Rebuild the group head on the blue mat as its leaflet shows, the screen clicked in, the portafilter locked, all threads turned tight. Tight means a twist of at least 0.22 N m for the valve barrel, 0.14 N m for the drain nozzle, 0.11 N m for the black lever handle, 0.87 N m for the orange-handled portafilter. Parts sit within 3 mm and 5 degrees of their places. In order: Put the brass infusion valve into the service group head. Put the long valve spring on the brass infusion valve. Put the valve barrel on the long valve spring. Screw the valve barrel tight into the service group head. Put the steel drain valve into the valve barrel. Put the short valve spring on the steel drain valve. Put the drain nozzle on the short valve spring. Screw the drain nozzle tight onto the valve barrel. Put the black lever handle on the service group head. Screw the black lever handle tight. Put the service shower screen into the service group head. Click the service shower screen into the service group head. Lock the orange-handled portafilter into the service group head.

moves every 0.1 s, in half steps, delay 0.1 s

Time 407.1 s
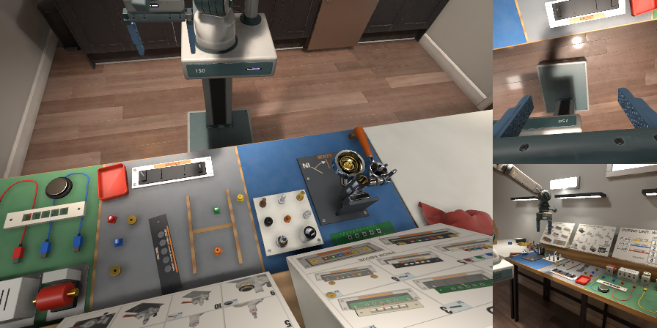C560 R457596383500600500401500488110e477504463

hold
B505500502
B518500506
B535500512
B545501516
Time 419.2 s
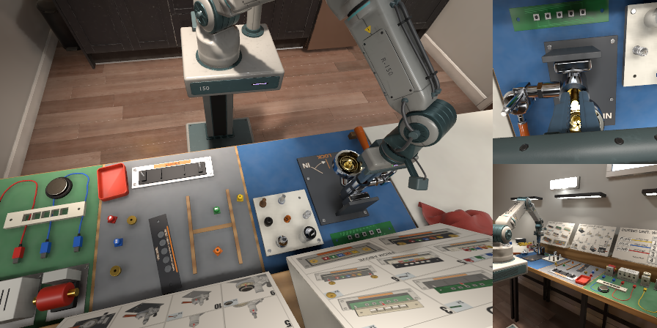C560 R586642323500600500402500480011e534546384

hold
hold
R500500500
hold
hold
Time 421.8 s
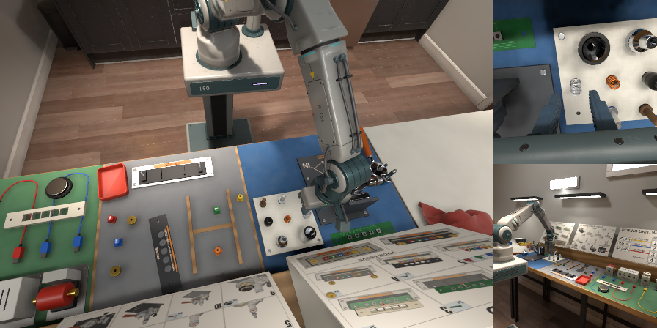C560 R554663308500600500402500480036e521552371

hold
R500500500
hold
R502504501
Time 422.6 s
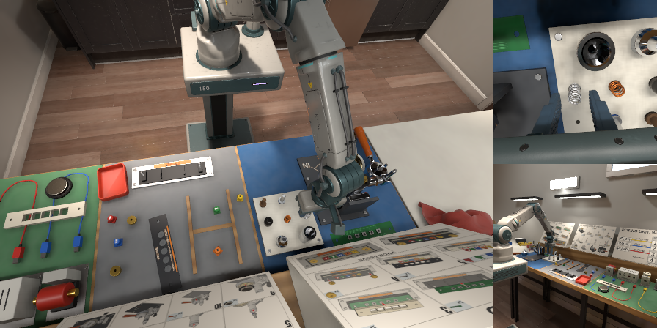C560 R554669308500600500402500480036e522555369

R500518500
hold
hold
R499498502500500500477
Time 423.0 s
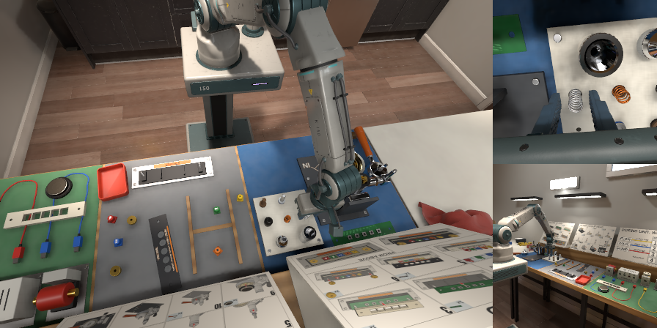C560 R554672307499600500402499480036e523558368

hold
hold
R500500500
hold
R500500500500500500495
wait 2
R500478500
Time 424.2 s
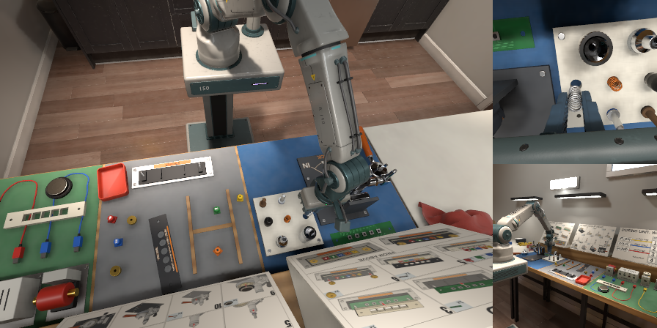C560 R555662308499600499402499480017e522553371

R527398512
R536394516
R543400520
R558416527
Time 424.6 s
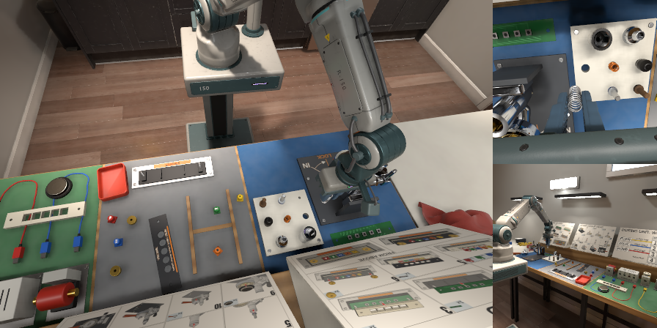C560 R561641311499600499402499480017e521543378

R575436535503500500500
R589468539
R591494541501500498500
R573508534
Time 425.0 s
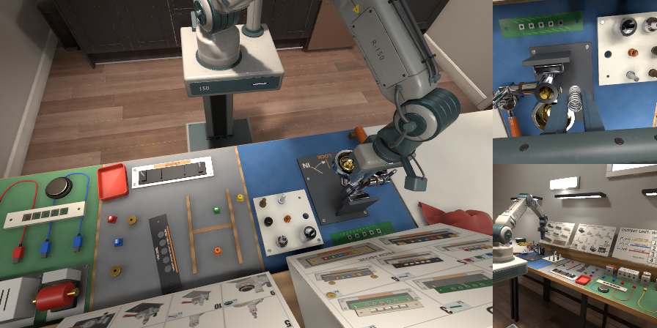C560 R577630318499600501402499480017e526540384

R551506523
R525502510
hold
R500500500
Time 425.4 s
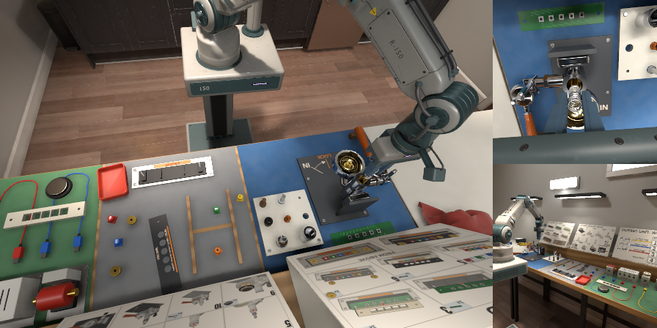C560 R586631323500600501402500480017e532543385

hold
hold
R499504502
R499510502
R499512502
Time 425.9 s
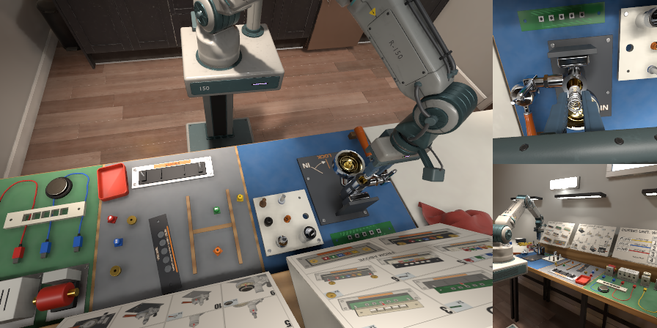C560 R586632323500600501402500480017e532543385

R500512500
R500512500
R500512500498500499500
R499510502
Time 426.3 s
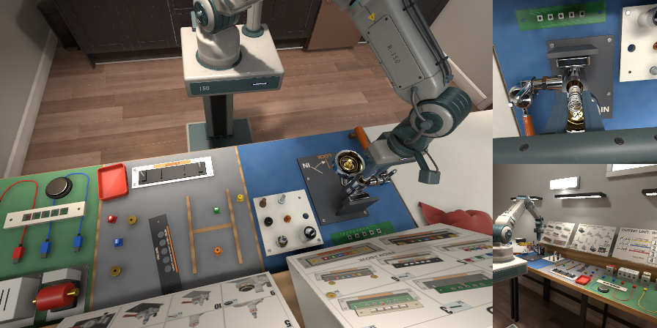C560 R586634323500600501402500480017e533544385

R499510502
R500510500
R500512500
R500512500
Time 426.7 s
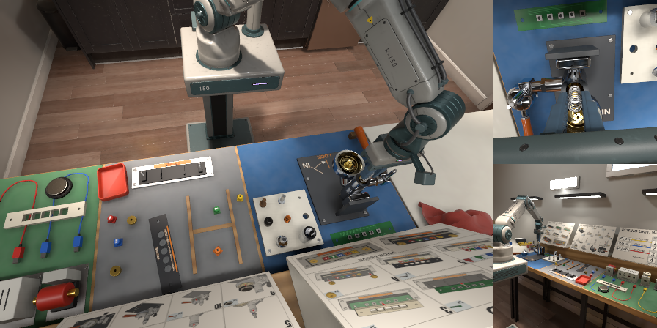C560 R586637323500600500402500480017e533544385

R498512499
R498512499
R500512500
R500512500
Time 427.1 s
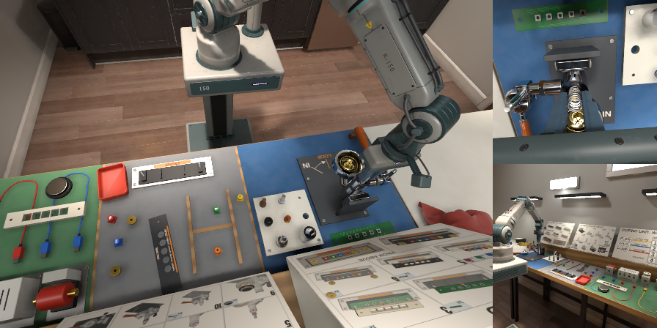C560 R586639323500600500402500480017e533545384

R500512500
R499510502
R499508502
hold
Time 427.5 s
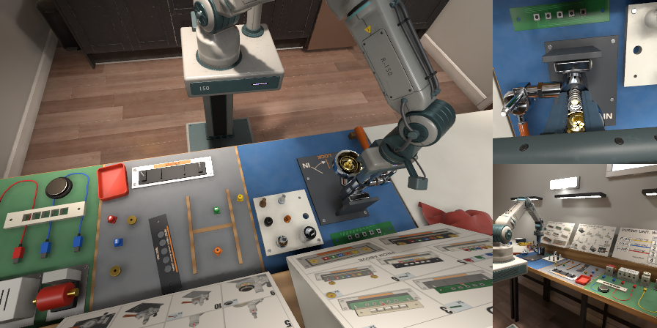C560 R586642323501600500402501480017e534546384

hold
R500500500500500500500
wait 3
R500500500500500500513
hold
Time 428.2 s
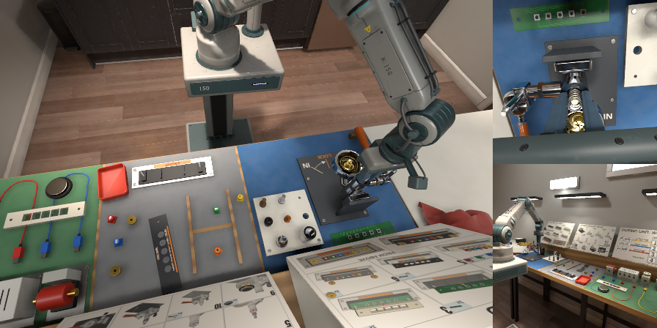C560 R586642323501600500402501480017e534546384

hold
hold
R500494500500500500516
R500474500
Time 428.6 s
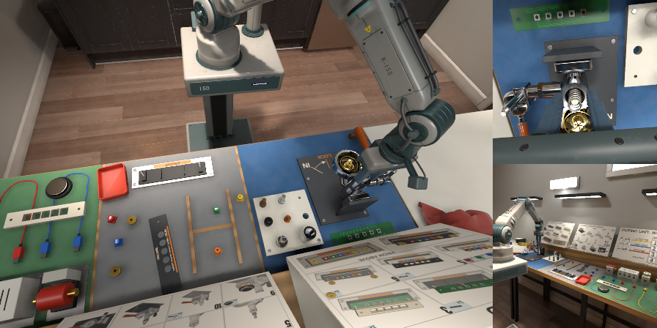C560 R586642323501600500402500480043e534546384

R492460494502500501506
R469464475
R446478453
R427492438
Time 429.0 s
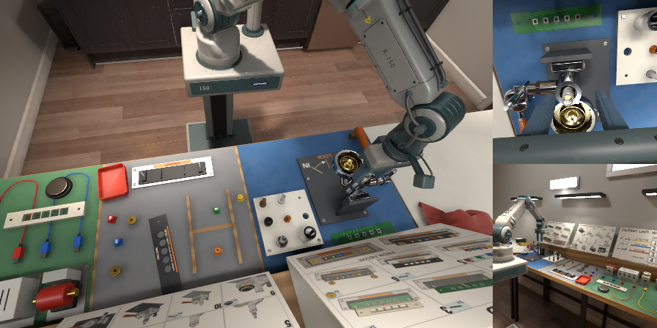C560 R582635320500600500402500480052e532544384

R421502433
R419514428
R422526431
R427546438
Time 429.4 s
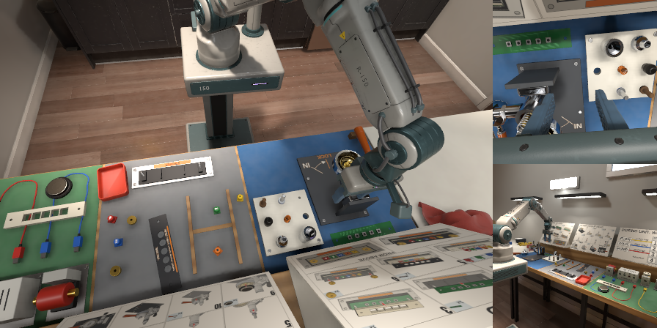C560 R566636305500600500402500480052e524546377

R436562445
R449576455499500502500
R461578468
R474564478
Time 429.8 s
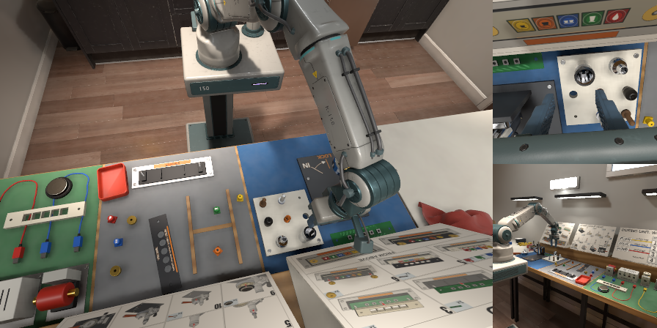C560 R553650294499600501402499480052e519555368

R483542486
R491520492
hold
hold
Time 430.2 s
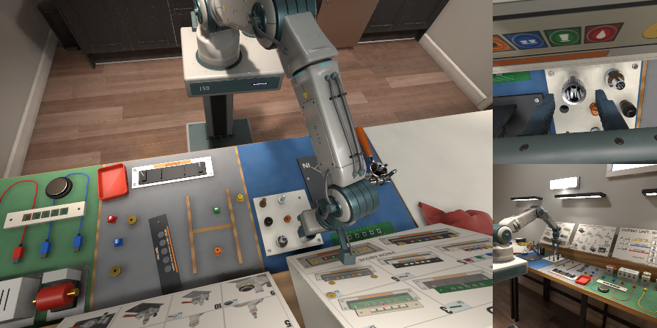C560 R550658291499600500402499480052e518561364

hold
hold
R500516500
R502532501
R502540501
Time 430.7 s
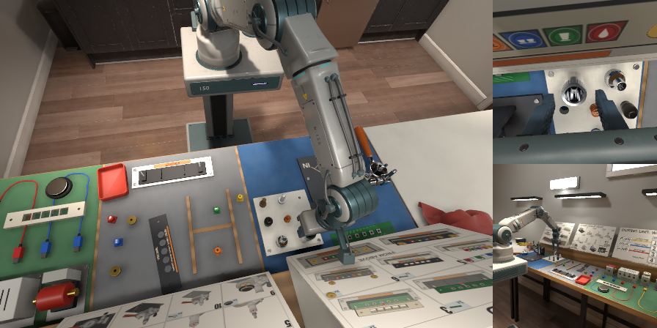C560 R550660292499600500402499480052e518562364

R503534500
R500522500
hold
hold
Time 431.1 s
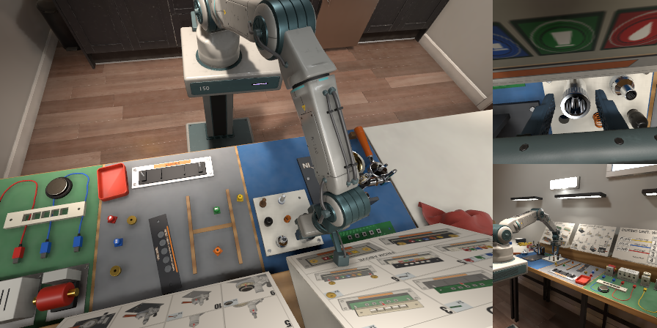C560 R551666292499600500402499480052e519566363

R500498500501500498472
hold
hold
hold
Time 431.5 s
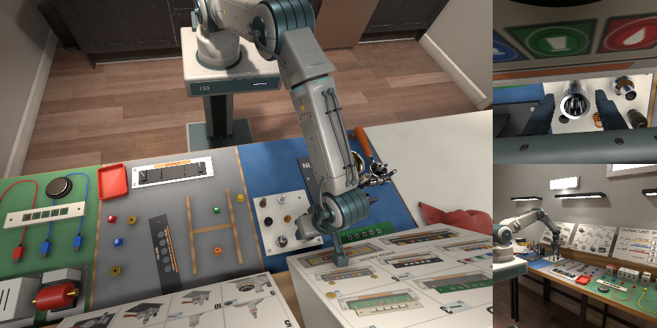C560 R551666292500600501402500480052e519566362

hold
hold
hold
hold
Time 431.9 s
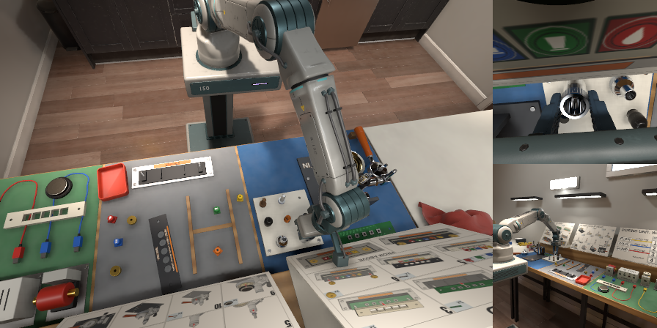C560 R551666292500600501402500480034e519566362

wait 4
R502500501
hold
hold
R500480500
R502456501
R506434505
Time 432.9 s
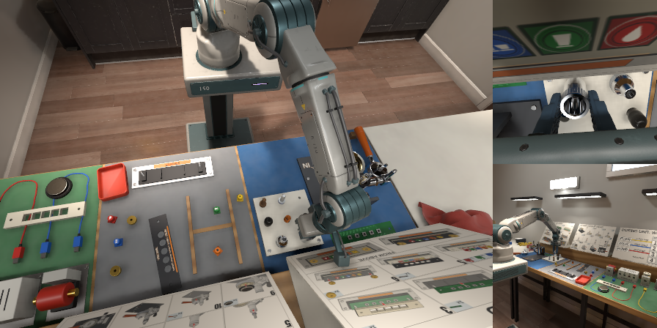C560 R551664292500600501402500480034e519565363

R511424512
R519412518
R525402523
R533396529
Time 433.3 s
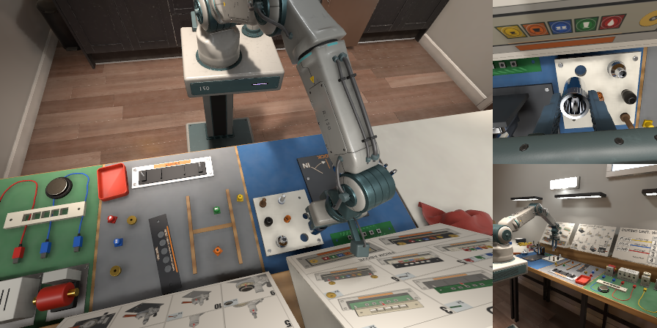C560 R554647294500600501402500480034e519556367

R537400533
R547412544
R559428554
R572454564
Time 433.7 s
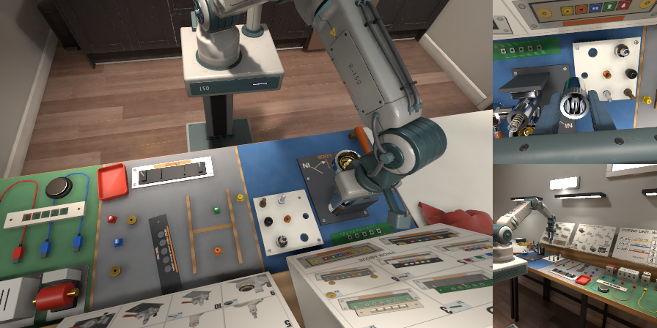C560 R563627302500600501402500480034e520546375

R579478567497500500500
R578496569
R575502564
R559504551
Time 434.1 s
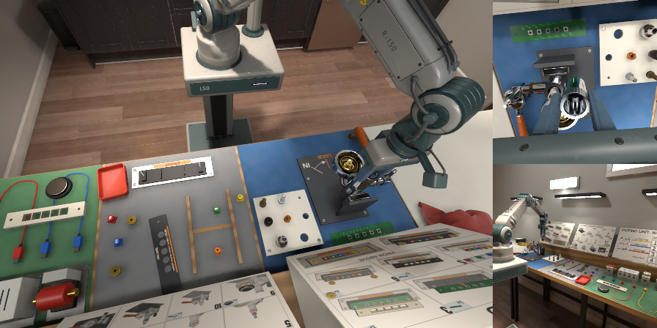C560 R579623317500600499402499480034e527540384

R540504536
R519500518
R505498507
hold
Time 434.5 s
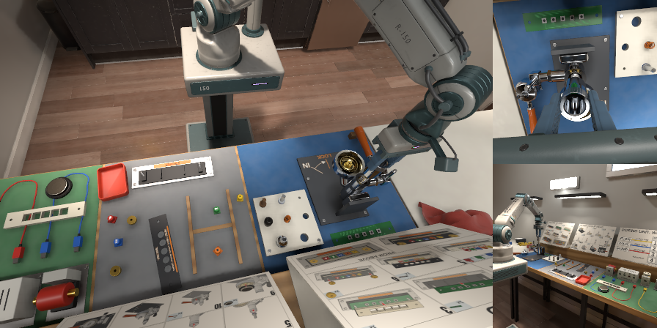C560 R587624323500600499402500480034e531540387

hold
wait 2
R498502499
R498508499
R498510499
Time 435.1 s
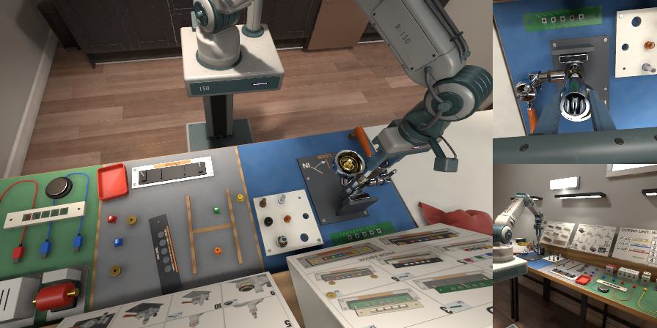C560 R586624323500600499402500480034e531540387

R500510500
R500510500501500498500
R499510502
R498510499
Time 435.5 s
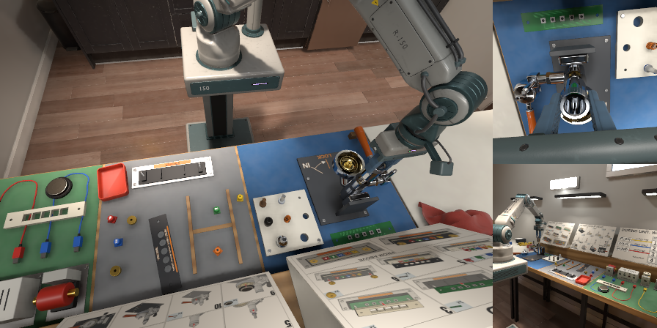C560 R586627323500600500402500480034e531541387

R500508500
R500508500
R499508502
R499510502
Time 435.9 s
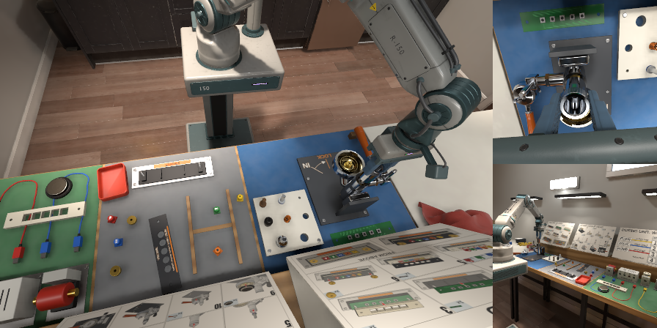C560 R586630323500600500402500480034e531542386

R500510500
R500510500
R500508500
hold
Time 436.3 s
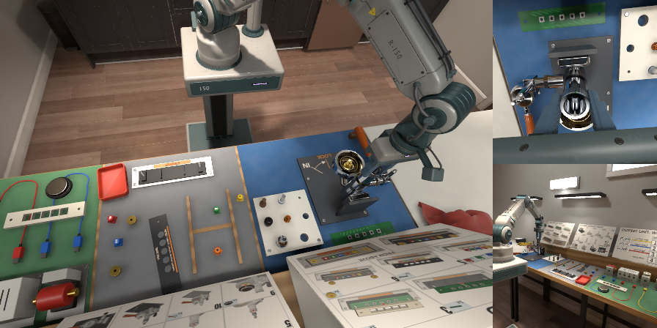C560 R586632323500600500402500480034e532543386

hold
R500504500500518500500
R500502500500554500500
R500502500502584501500
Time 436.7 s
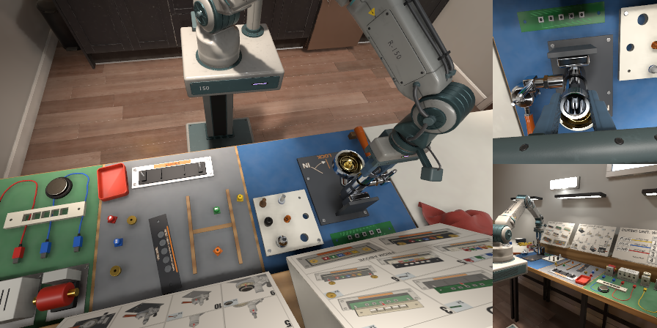C560 R586632323500600500401500485034e532543386

R500502500502596501500
R500500500500596500500
R500500500500596500500
R500502500500596500500
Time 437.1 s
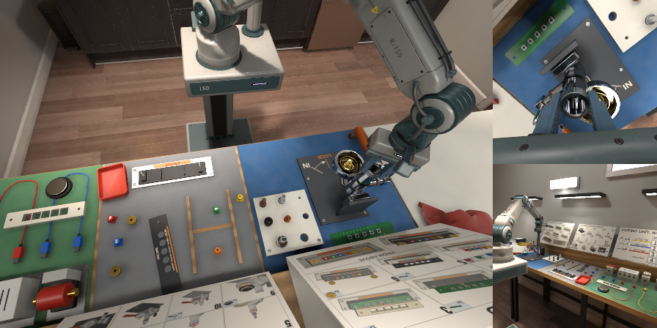C560 R586632323500600500412500547034e536543389

R500502500502596501500
R500500500502596501500
R500500500502596501500
R500500500502596501500
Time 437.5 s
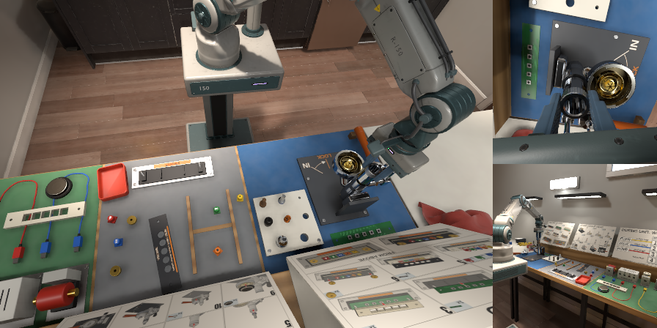C560 R586632323501600500463500593034e540544392

R500500500502596501500
R500502500502596501500
R500502500502584501500
R500500500502550501500
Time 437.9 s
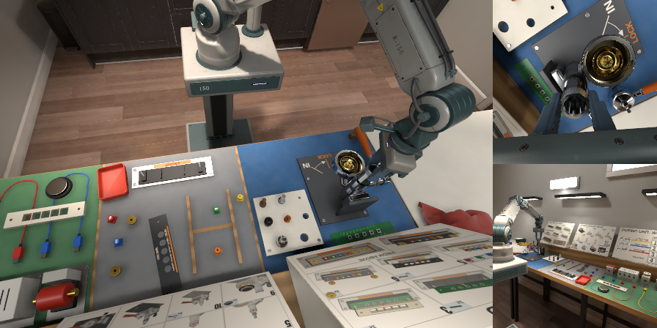C560 R586632323501600500532500595034e543545395

hold
hold
R501502498500500500513
hold
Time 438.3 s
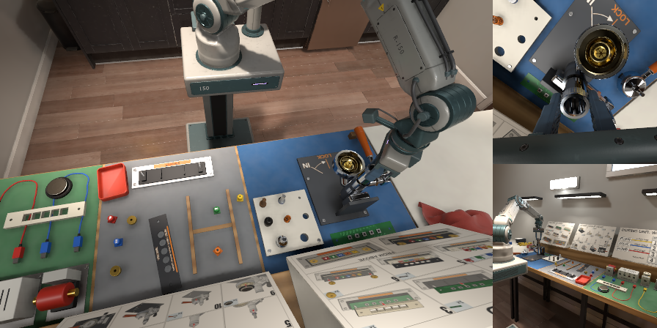C560 R586632323500600500552500585034e545546396

hold
R497500500
R497500500502498501500
R500500500500466500500
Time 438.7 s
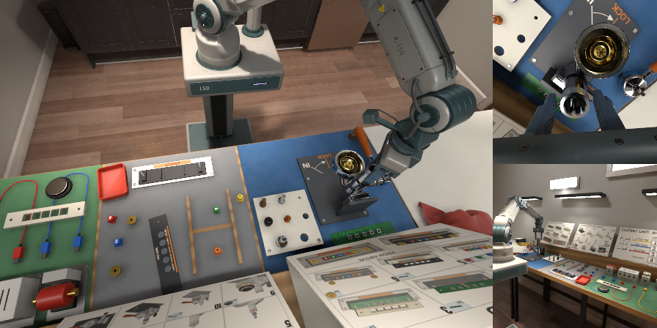C560 R586632323500600500553500585047e545546396

R500500500500424500500
R497498500500398500500
R500498500500390500500
R500500500500388500500
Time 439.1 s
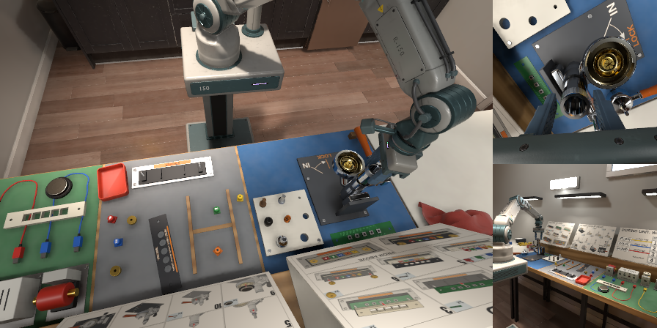C560 R586632323500600500509500600047e542545394

R500500500501388498500
R497500500501390498500
R498500499500390500500
R500500500500390500500
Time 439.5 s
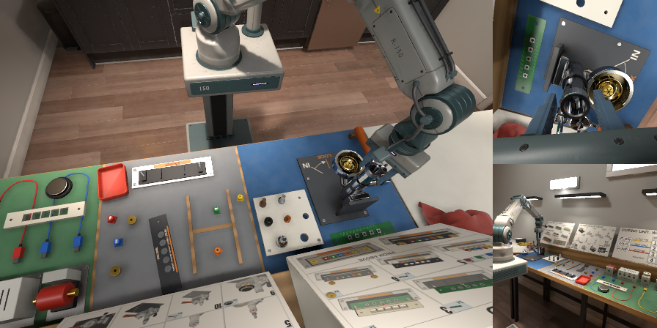C560 R586632323500600500434500575047e538543390

R502500501500390500500
R500500500500388500500
R500500500500388500500
R500500500501390498500
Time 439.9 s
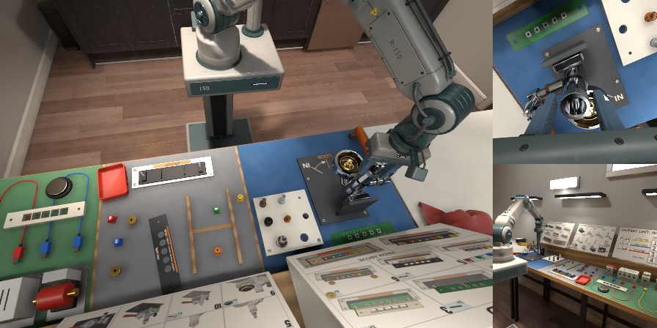C560 R586633323500600500400500504047e533543386

R499500502501390498500
R497500500500390500500
R500500500500390500500
R500500500500390500500
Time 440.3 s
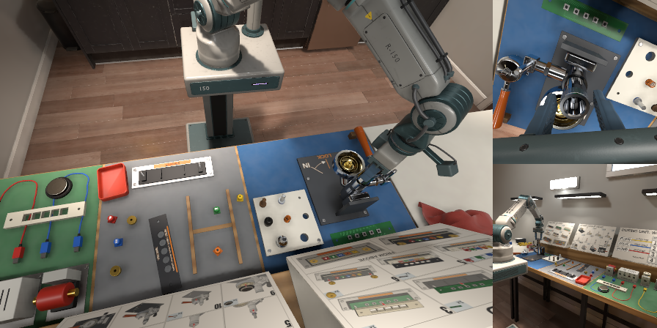C560 R586632323500600500428500430047e529543383

R500500500500388500500
R498500499500388500500
R500500500500390500500
R500500500500390500500
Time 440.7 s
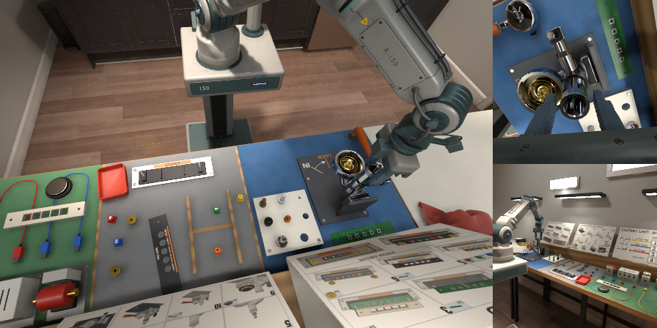C560 R586633323500600500502500400047e524544379

R499500502500390500500
R500500500500390500500
R500500500500388500500
R500498500500388500500
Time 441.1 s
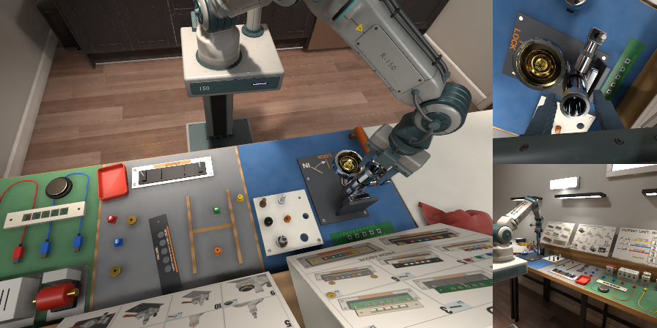C560 R586633323500600500573500432047e520546375

R500500500500390500500
R500500500501410498500
R500502500501440498500
R500500500500468500500
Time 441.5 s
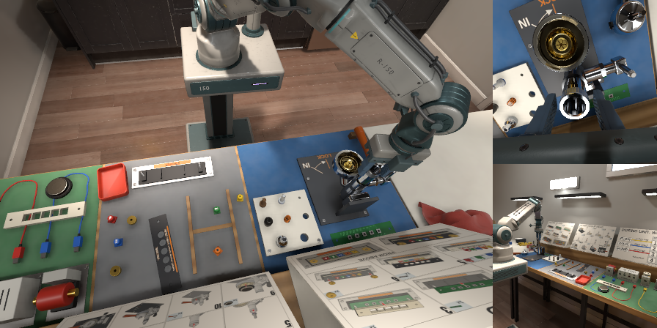C560 R586633323500600500600500501047e517548371

hold
R500500500
R500500500500502500479
hold
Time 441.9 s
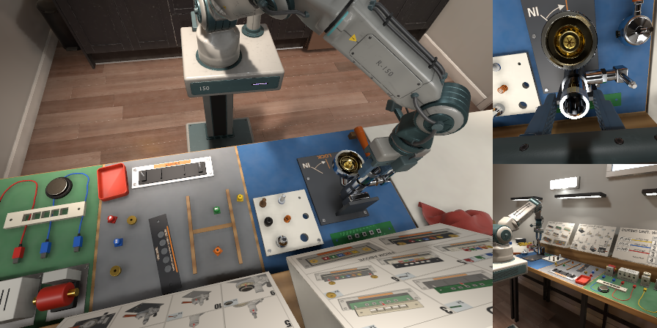C560 R586633323500600500599500516047e516549371

hold
hold
hold
R499500502500532500500
R499500502500576500490
